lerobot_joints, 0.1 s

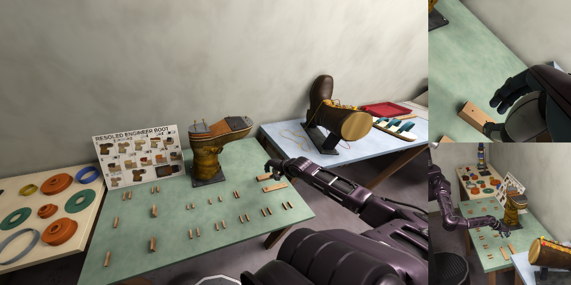R joints -43 63 29 103 51 -39 23, 361 -491 116, 7 -2 -100, 96 -26 7, 18, tips 12 24 104, 20 55 105, 6 55 105, -9 34 55, -18 34 49. Torso joints 633. Base. Camera 123 -46 683, 66 -38 -65, -50 -87 0
{"j1.pos": -43.4, "j2.pos": 62.7, "j3.pos": 28.9, "j4.pos": 103.3, "j5.pos": 50.7, "j6.pos": -38.9, "j7.pos": 23.4, "grip.pos": 22, "thumb_x.pos": 12.5, "thumb_y.pos": 23.9, "thumb_z.pos": 104.3, "index_x.pos": 19.6, "index_y.pos": 54.6, "index_z.pos": 104.9, "middle_x.pos": 5.5, "middle_y.pos": 54.6, "middle_z.pos": 105.4, "ring_x.pos": -8.7, "ring_y.pos": 33.8, "ring_z.pos": 55.5, "little_x.pos": -18.3, "little_y.pos": 33.5, "little_z.pos": 49.2, "t1.pos": 632.7, "forward.pos": 0.0, "left.pos": 0.0, "turn_left.pos": 0.0}

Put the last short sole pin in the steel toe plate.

{"j1.pos": -42.7, "j2.pos": 58.6, "j3.pos": 24.5, "j4.pos": 101.3, "j5.pos": 47.2, "j6.pos": -34.4, "j7.pos": 22.0, "grip.pos": 22, "thumb_x.pos": 12.6, "thumb_y.pos": 23.8, "thumb_z.pos": 104.3, "index_x.pos": 19.6, "index_y.pos": 54.7, "index_z.pos": 104.9, "middle_x.pos": 5.5, "middle_y.pos": 54.6, "middle_z.pos": 105.5, "ring_x.pos": -8.7, "ring_y.pos": 33.7, "ring_z.pos": 55.4, "little_x.pos": -17.7, "little_y.pos": 33.6, "little_z.pos": 48.7, "t1.pos": 632.7, "forward.pos": 0.0, "left.pos": 0.0, "turn_left.pos": 0.0}
